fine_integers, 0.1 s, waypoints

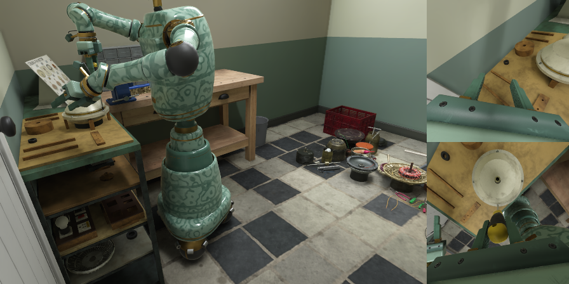R 386 4 1070, 2 -1 -100, -50 -87 0, 32. L 525 192 994, 71 -53 -47, -71 -58 -41, 56. Base. Camera 487 1224 1237, -42 -80 -42, -87 49 -5
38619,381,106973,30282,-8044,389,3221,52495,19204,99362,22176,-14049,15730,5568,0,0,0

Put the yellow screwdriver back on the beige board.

38808,460,107537,30279,-8059,391,0,52475,19209,99311,22209,-14000,15749,5568,-2,-17,0
